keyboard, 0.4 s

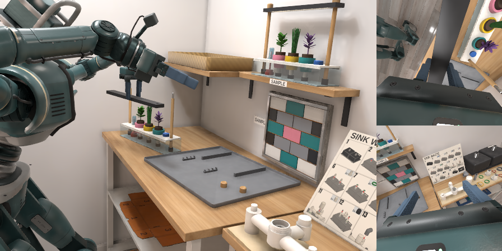R 1 93 830, 90 40 17, 19 0 -98, 110. L -219 247 1490, 0 100 0, 75 0 66, 39. Base. Camera 517, 1 24 97, 100 -5 0

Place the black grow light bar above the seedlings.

L> x9 B -35 6 8.0
